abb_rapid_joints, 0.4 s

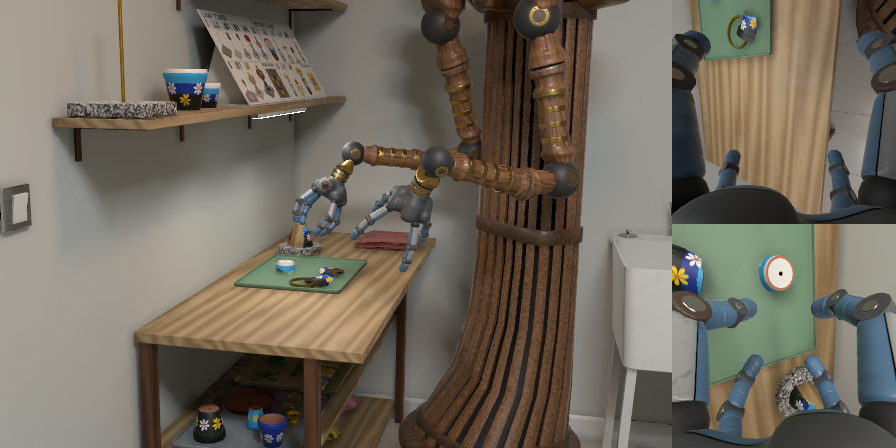R joints 2 -25 17 120 9 -64 70, 471 -406 948, 51 -12 -85, 1 -99 15, 90, tips 0 -55 179, 55 0 179, 0 55 179, -55 0 179. L joints -34 -15 37 117 46 -94 7, 476 145 1012, 14 -60 -79, -99 -5 -13, 195, tips 0 110 179, 110 0 179, 0 -110 179, -110 0 179. Torso joints 632. Base. Camera 1568 2061 1459, -43 -88 -18, -90 43 1
T_ROB_R: MoveAbsJ [1.7,-24.6,17.1,119.6,9.1,-64.4,69.9], vmax, fine, tool0;
T_ROB_R: g_MoveTo 89.7;
T_ROB_R: Set_thumb [0.0,-54.6,178.9];
T_ROB_R: Set_index [54.8,-0.1,178.8];
T_ROB_R: Set_middle [-0.2,54.6,178.9];
T_ROB_R: Set_ring [-54.6,-0.3,178.9];
T_ROB_L: MoveAbsJ [-33.9,-14.8,37.2,117.0,46.0,-93.9,6.7], vmax, fine, tool0;
T_ROB_L: g_MoveTo 195.4;
T_ROB_L: Set_thumb [0.0,109.8,178.8];
T_ROB_L: Set_index [109.8,0.0,178.8];
T_ROB_L: Set_middle [0.0,-109.9,178.8];
T_ROB_L: Set_ring [-109.8,0.0,178.8];
Set_torso [632.1];
Set_base [0.0,0.0,0.0];

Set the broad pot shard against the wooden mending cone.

T_ROB_R: MoveAbsJ [6.2,-26.5,1.3,117.6,3.2,-53.1,93.3], vmax, fine, tool0;
T_ROB_R: g_MoveTo 90.0;
T_ROB_R: Set_index [55.3,0.0,178.9];
T_ROB_R: Set_middle [-0.2,55.0,179.0];
T_ROB_R: Set_ring [-55.2,-0.3,179.0];
Set_base [-0.1,-0.1,0.0];
